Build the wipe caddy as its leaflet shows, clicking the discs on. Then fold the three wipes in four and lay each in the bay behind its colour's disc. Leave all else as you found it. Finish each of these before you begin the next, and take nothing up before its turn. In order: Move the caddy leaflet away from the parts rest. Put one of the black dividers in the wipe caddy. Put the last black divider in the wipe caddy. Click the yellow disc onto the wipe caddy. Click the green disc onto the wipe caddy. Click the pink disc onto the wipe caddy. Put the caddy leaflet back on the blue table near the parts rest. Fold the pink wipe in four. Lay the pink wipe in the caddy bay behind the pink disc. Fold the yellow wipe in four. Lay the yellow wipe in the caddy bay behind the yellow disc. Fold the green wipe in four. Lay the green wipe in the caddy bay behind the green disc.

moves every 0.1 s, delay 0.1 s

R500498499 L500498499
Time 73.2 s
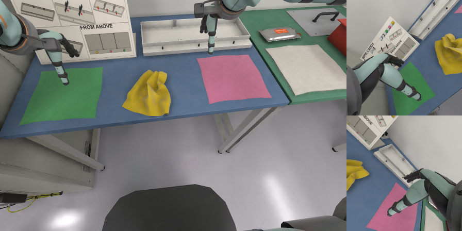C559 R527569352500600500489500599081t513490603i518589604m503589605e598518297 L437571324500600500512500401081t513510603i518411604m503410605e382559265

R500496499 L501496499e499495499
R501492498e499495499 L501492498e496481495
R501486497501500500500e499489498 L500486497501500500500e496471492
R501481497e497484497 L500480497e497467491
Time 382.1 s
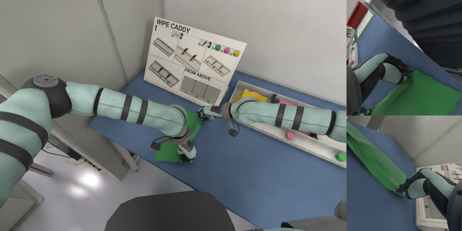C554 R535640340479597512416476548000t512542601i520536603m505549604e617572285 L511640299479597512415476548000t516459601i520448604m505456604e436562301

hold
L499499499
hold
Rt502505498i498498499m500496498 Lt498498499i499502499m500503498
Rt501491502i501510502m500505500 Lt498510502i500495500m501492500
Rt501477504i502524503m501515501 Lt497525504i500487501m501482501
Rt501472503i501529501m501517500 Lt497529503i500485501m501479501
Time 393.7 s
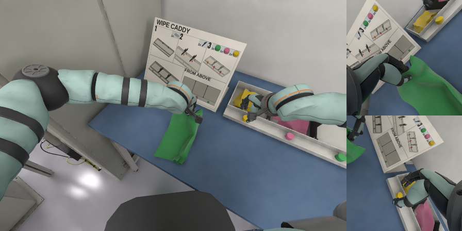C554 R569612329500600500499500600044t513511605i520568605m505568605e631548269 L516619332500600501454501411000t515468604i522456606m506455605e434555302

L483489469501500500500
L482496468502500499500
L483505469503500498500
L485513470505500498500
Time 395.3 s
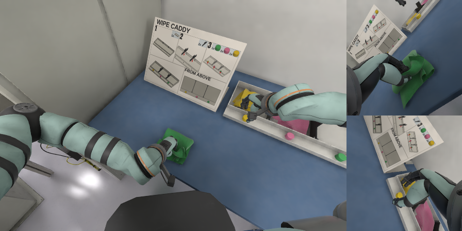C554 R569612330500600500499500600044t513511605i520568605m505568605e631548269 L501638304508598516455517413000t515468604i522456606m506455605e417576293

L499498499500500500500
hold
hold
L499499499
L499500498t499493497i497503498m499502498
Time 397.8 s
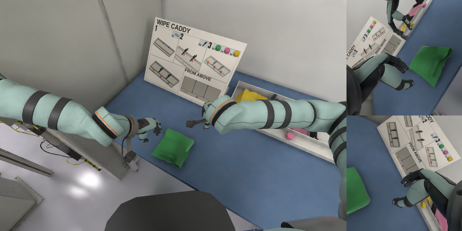C554 R527618324501600500511500599044t513511605i520568605m505568605e599576300 L481618313500600502423502436028t513481604i520440605m505440605e400536288

R457504493500504500500 L477485530497520501500
R462504494500503500500 L480487527499517500500
R472503495500502501500 L484489522501512500500
R483501496500501501500 L488490516501508501500e545469503
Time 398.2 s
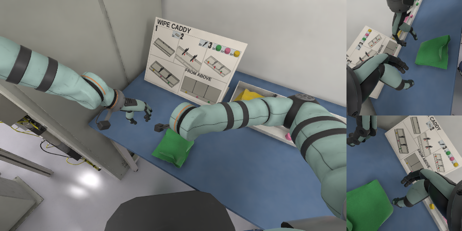C554 R511621321501600500516500599044t513511605i520568605m505568605e580580307 L472613325501600500409501458028t513481604i520440605m505440605e418510289

R492499497 L494495505500505501500e522489502
L498498500
hold
hold
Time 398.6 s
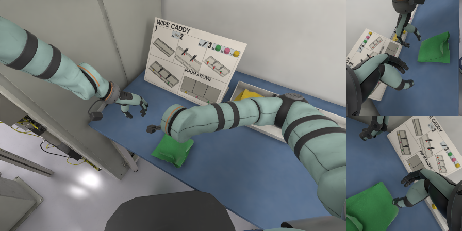C554 R508621321501600500517500599044t513511605i520568605m505568605e578580308 L470612327500600500408500462028t513481604i520440605m505440605e423507289

hold
hold
L501500498
R501499499 L502500497
R501499499
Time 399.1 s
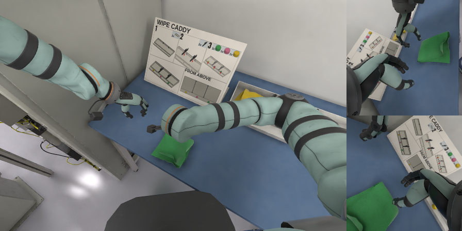C554 R508621321500600500517500599044t513511605i520568605m505568605e578580308 L471613326500600500408500462028t513481604i520440605m505440605e423507289

hold
hold
R501508499
R501519499
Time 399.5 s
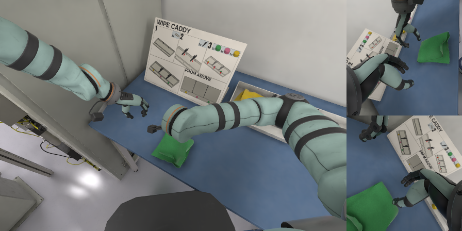C554 R509623321501600500516500599044t513511605i520568605m505568605e578581307 L471613326500600500408500462028t513481604i520440605m505440605e423507289

R500527499
R500531499
R501529499
R501523499
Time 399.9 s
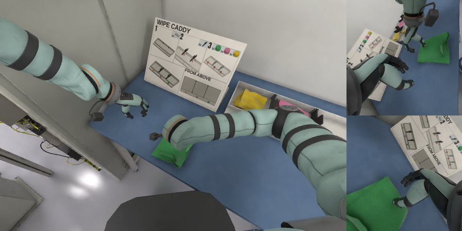C554 R509638321501600500517500599044t513511605i520568605m505568605e579589303 L471613326500600500408500462028t513481604i520440605m505440605e423507289

R500517499
R500512498
R500505499
hold
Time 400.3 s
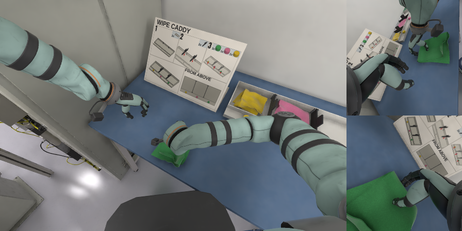C554 R509642321500600500516500599044t513511605i520568605m505568605e579591301 L471613326500600500408500462028t513481604i520440605m505440605e423507289

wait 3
R500500499
R500501499
R501501498
R501502498
R500502499
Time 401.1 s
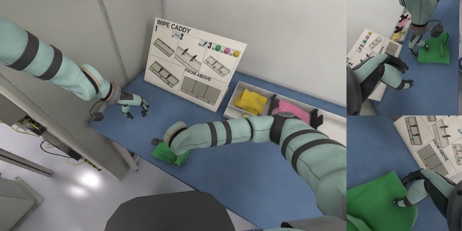C554 R509642321500600500516500599044t512511604i520568605m505568605e579591301 L471613327500600500408500462028t513481604i520440605m505440605e423507290

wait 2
Rt500503500i500497500m500497500
R500501498t500509500i500492500m500492500
R500501497t500512500i500488500m500488500
R501501497t501512500i500488500m500488500
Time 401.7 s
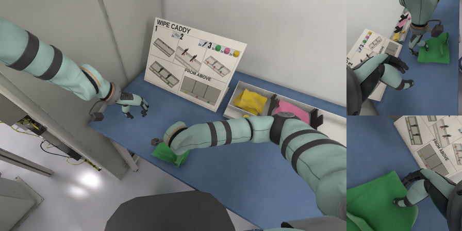C554 R508642321500600499516501599031t512515605i520559605m505559605e579592301 L471613327500600500408500462028t513481604i520440605m505440605e423507290

R501502497t501499500i500488500m500488500
Rt501507498i500498499m500498499
R500502498t502520495i499493498m500493497
R500502497t503531490i498489495m499490494
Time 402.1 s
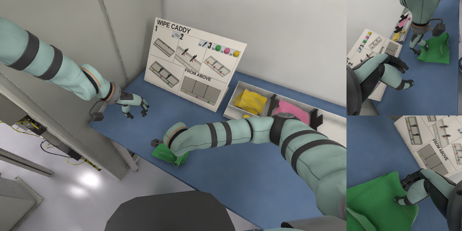C554 R508643320500600499516500599015t513523603i520551604m505551604e579592301 L471613327500600500408500462028t513481604i520440605m505440605e423507290

R500501497t503531489i498488496m499488495
R500501497i499490496
R500501496t502516493i499491497m500492497
R500500495t502516493i498490497m500491497
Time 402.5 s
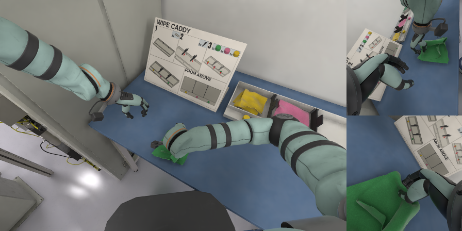C554 R508643319500600500517500599000t514535601i520548603m505547603e579593300 L471613326500600500408500462028t513481604i520440605m505440605e423507289

R499501495t502517493
Rt502518492i498488496m499489496 L500499499
R500502496t502519491i499487495
hold
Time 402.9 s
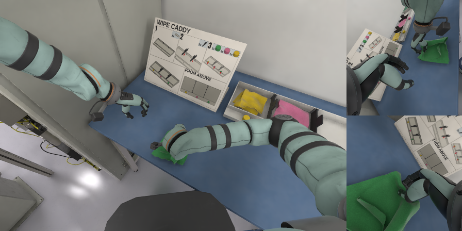C554 R508643318500600501517499599000t514535602i520548604m506546604e578593300 L471613327500600500408500462028t513481604i520440605m505440605e423507290

Rt501517492i498487496
Rt501515494i497489497m498490496
Rt500514495i497490497m498491496
Rt500512496i497491497m499492497
Rt500510497i498492498m500493498
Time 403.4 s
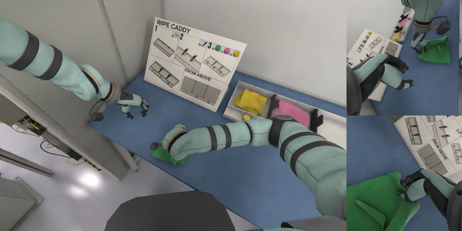C554 R508643318500600501517499599000t514534603i520547605m504546604e578593300 L471613327500600500408500462028t513481604i520440605m505440605e423507290

Rt500507498i499493498m501494498
Rt500505498i499494498m500495498
Rt500504499i499495498m500496498
R500503497t499502500i499496499m500497499
Rt499500500i500497499m500498499
hold
Rt499503500i499496499m500496499
R500502497t500508498i498493498m499494498
R500501497t500512496i498491497m499492496
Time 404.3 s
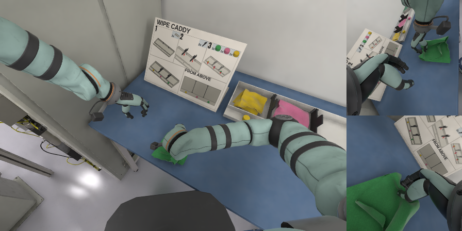C554 R508642318500600501517499599000t514534604i520547606m505546605e578593300 L471613327500600500408500462028t513481604i520440605m505440605e423507290

R500500498m499491496
R500498498t501512495
R500493498i498491497
R500487498t501513495
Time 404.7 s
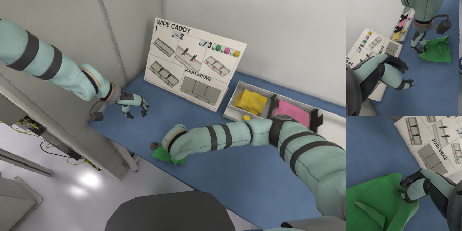C554 R508641318500600500516500599000t514533604i520546605m505545605e578593300 L471613326500600500408500462028t513481604i520440605m505440605e423507289

R500481499i498491497
R500480499m499492496
R501484499
R501490499i498491496
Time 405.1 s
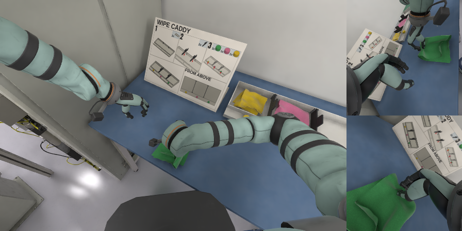C554 R508634318500600500516500599000t514533604i520546606m505545605e579591301 L471613327500600500408500462028t513481604i520440605m505440605e423507289

R500495499
Rm500492496
hold
hold
hold
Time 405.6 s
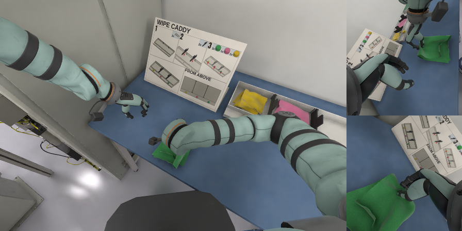C554 R508633318500600500516500599000t514533604i520545605m506545605e578591302 L471613327500600500408500462028t513481604i520440605m505440605e423507289

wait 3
R501485501
R504471505e502484510
R509461509e508474513
R516456512499501500500e515470511
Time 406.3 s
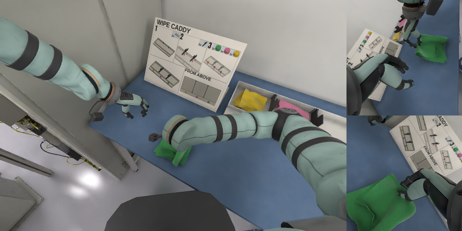C554 R509625319500600500516500599000t514533604i520545605m506545605e580584305 L471612326500600500408500462028t513481604i520440605m505440605e423507289

R527460515497501501500
R537468519496500502500
R542475520495500503500
R544478521495500503500e541491481
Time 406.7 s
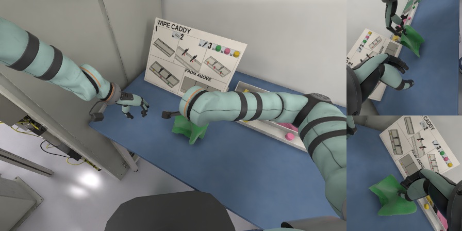C554 R525608328497600494517506598000t514533604i520545605m506545605e596575303 L471613327500600500408500462028t513481604i520440605m505440605e423508289

R545479520496500502500e538492478
R546481519496501502500e535489477
R547483516496501502500e533488475
R548486512497500501500e531490473
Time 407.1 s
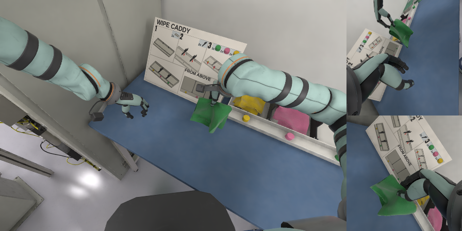C554 R542601336493599488517513598000t514532604i520545605m506545605e612570292 L471613326500600500408500462028t513481604i520440605m505440605e423508289

R550489509498500501500e528491471
R552491505498500501500e527491468
R552494502e525491466
R552497499499500500500e522490466
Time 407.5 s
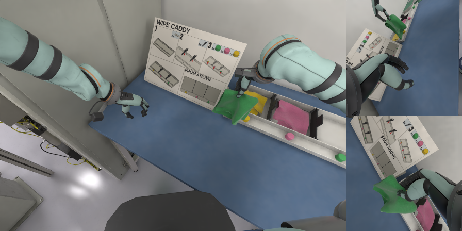C554 R568597340491598484516517597000t514532604i520545605m506545605e625565278 L470613327500600500408500462028t513481604i520440605m505440605e422507289

R552499497e519490466
R551499496e516490467
R551498494e513491468
R552499492e511494468
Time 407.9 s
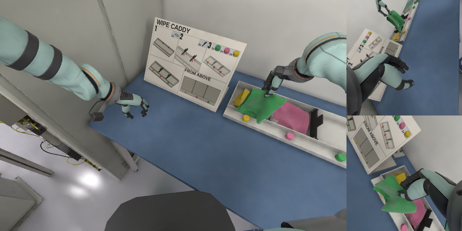C554 R588597340490598484516518597000t514532604i520545605m506545605e633561262 L470613327500600500408500462028t513481604i520440605m505440605e423507290

R551499489501501498500e509500467
R550499487502501498500
R549499484503500498500
R548500482504500497500
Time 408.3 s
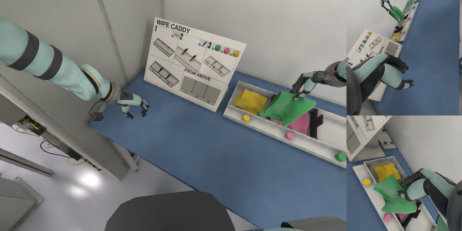C554 R611597335491599486517515597000t514532604i520545605m506545605e636562247 L470613327500600500408500462028t513481604i520440605m505440605e422508290

R547500480504500496500e499521471
R547500477504500496500e496524473
R547501476505501496500
R546501477505501496500
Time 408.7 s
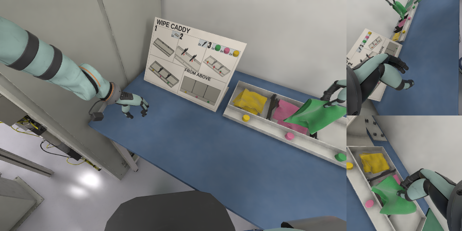C554 R633597327496600494517507598000t514532604i520545605m506545605e635572234 L470613327500600500408500462028t513481604i520440605m505440605e422508290

R546501477505500496500
R546501477505500496500
R543501478504500496500
R538501481504500497500e495512495
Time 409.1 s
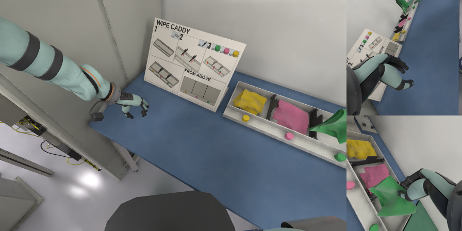C554 R655598318501600502517497599000t514532604i520545605m506545605e632578227 L470613327500600500408500462028t513481604i520440605m505440605e422508290

R527501486503501498500e496510498
R517501490502501498500e497508500
R508500495e499503501
Re500500501
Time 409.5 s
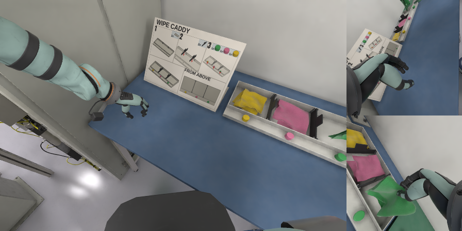C554 R667598313504600507517493598000t514533604i520545605m506545605e631581226 L470613327500600500408500462028t513481604i520440605m505440605e422507290

hold
hold
hold
hold
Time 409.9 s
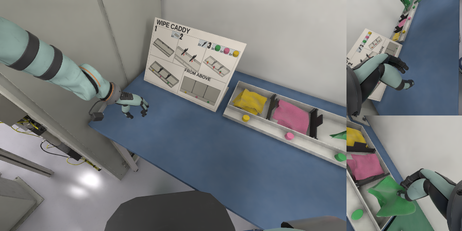C554 R667598313504600507518493598000t514532604i520545605m506545605e631581226 L470613327500600500408500462028t513481604i520440605m505440605e422508290

R498498499
R497498499
hold
hold
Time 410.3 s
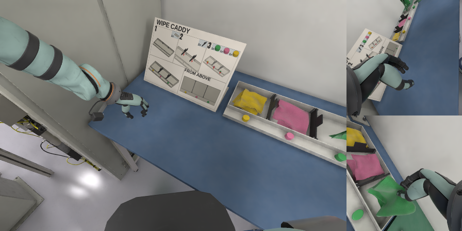C554 R666598313504600507518493598000t514532604i520545605m506545605e631581226 L470613327500600500408500462028t513481604i520440605m505440605e422508290

hold
hold
hold
R502505506
R506513512
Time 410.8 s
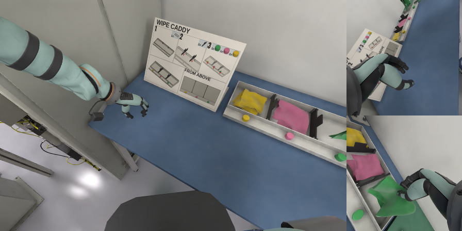C554 R667600314504600507518493598000t514532604i520545605m506545605e631581227 L470613327500600500408500462028t513481604i520440605m505440605e423508290

R506520512
R504524509
R503526507501500499500
R503527506502500498500
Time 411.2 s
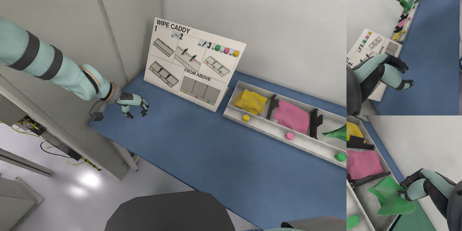C554 R669611319504600507517493598000t514532604i520545605m506545605e629586232 L470613327500600500408500462028t513481604i520440605m505440605e422508290

R504526507504500497500
R506524510506500496500
R507523513508500496500
R507522513508500495500
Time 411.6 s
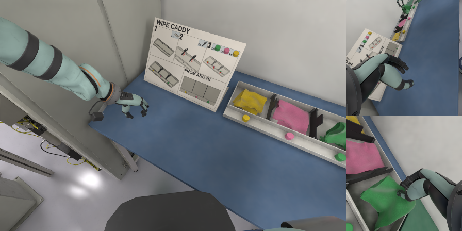C554 R672621323508599513517486598000t514533604i520545605m506545605e625594236 L470613327500600500408500462028t513481604i520440605m505440605e422508290

R507521512506500495500
R507520512505500497500e490512518
R506518510503500498500
R505516509
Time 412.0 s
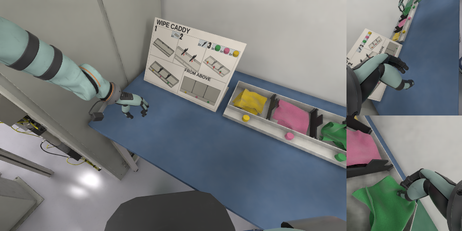C554 R676631329512597522516476596000t514533604i520545605m506545605e621599243 L470613327500600500408500462028t513481604i520440605m505440605e422507290

R504513508
R503510506
R502504503
hold
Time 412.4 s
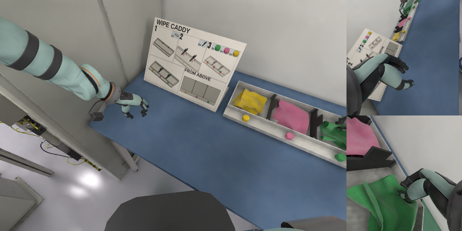C554 R678638333513597522516476596000t514533604i520545605m506545605e620598248 L470613327500600500408500462028t513481604i520440605m505440605e422507290

hold
hold
hold
R496488495499500501500
R493477490497500502500
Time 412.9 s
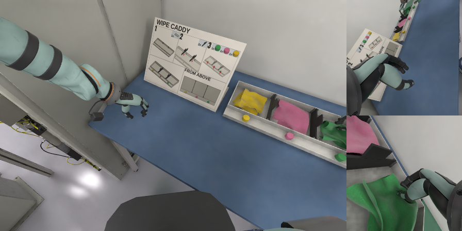C554 R678637333513597522516476596000t514533604i520545605m506545605e620598247 L470613327500600500408500462028t513481604i520440605m505440605e422507290

R492471486495500503500
R491467485494500504500
R490466485494500504500
R490467484495500503500
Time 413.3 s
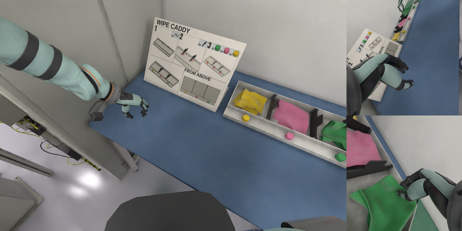C554 R673623326508599513517486598000t514532604i520545605m506544605e625593240 L470613327500600500408500462028t513481604i520440605m505440605e422507290

R491467484495500504500
R490467483494500504500t501515494e510483490
R490468483494500504500
R490469484495500504500
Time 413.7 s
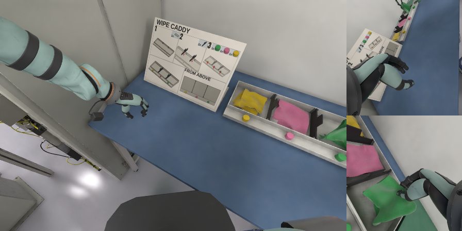C554 R670611320504600506518493598000t514532604i520545605m506544605e629586233 L470613327500600500408500462028t513481604i520440605m505440605e422507290

R492475487496500503500
R494482490497500502500
R497490495
R499496498
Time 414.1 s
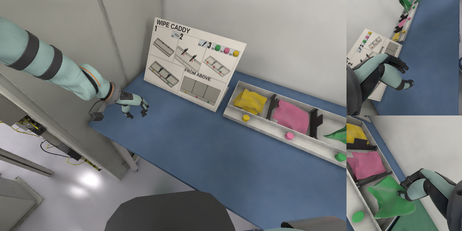C554 R667602315501600501518499598000t514532604i520545605m506544605e632580231 L470613327500600500408500462028t513481604i520440605m505440605e423508290

R499497499
hold
hold
hold
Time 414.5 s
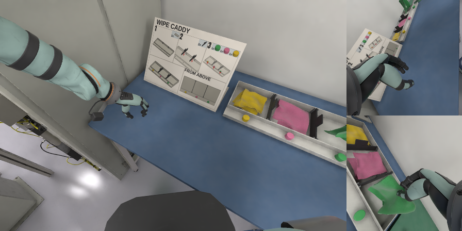C554 R667602315501600500518499598000t514532604i520545605m506544605e632580230 L470613327500600500408500462028t513481604i520440605m505440605e422507290

hold
R499498498
hold
hold
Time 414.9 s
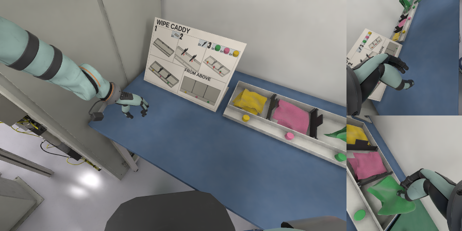C554 R667602315501600500518499598000t514532604i520545605m506544605e632580230 L470613327500600500408500462028t513481604i520440605m505440605e422507290

hold
hold
hold
hold
